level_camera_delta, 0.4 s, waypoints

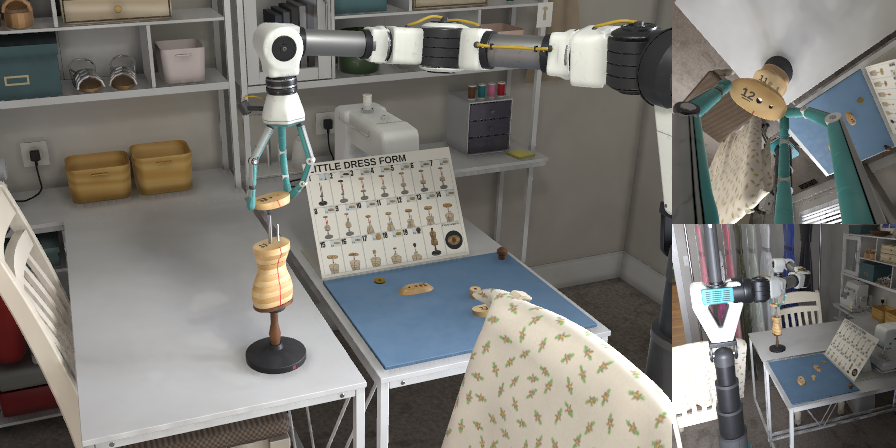R -103 569 1503, 2 100 -2, 74 0 67, 56, tips 0 -91 199, 5 4 199, -4 3 199. Base. Camera 1698, -1 39 92, 100 1 0

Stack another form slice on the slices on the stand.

R495516506500500500486t500509502i490493495m509494496 B500500500
